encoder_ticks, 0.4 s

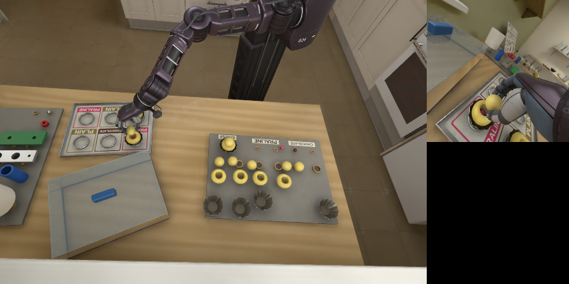R joints 83 108 -105 59 -122 45 -99, 143 -807 88, 10 -18 -98, -24 -96 16, 27, tips 12 18 104, 20 58 105, 5 58 105, -8 35 49, -18 34 45. Torso joints 648. Base. Camera 628 -788 770, -39 29 -87, 48 87 7
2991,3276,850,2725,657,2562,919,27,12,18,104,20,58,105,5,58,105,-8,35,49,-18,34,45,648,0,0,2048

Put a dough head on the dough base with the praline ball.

2990,3250,776,2693,678,2507,954,13,11,23,103,20,56,105,5,55,104,-8,35,50,-18,34,45,648,0,0,2048
